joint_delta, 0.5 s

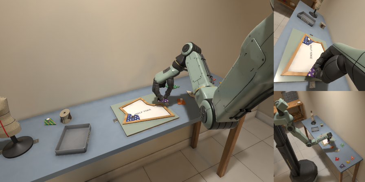R joints -2 21 94 38 -106 -71, 574 144 72, 1 0 -100, 5 100 0, 5, tips 19 44 148, 30 66 149, 8 70 150, -13 48 77. Torso joints 649. Base. Camera -176 251 552, 86 3 -51, 1 -100 -5

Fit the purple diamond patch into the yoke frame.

R468500450505479398497t500502500i500499500m500499500r500500500
